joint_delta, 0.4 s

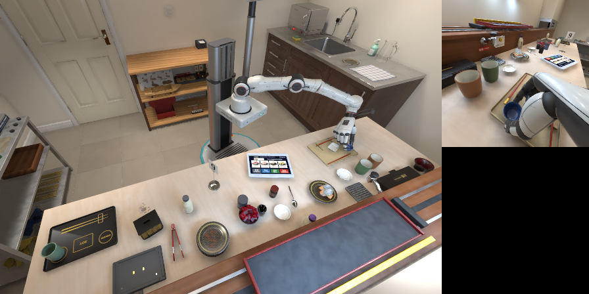R joints -38 73 36 -75 100 120, 780 327 35, 46 -3 -89, -4 -100 1, 29, tips 21 30 177, 21 99 178, 9 62 98, -14 57 88, -30 57 79. Torso joints 423. Base. Camera 931 -935 985, -53 45 -72, 65 76 0

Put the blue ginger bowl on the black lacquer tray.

R500493505499502498485t501512498i501487498m500500493r500502494l500502495 B500500500
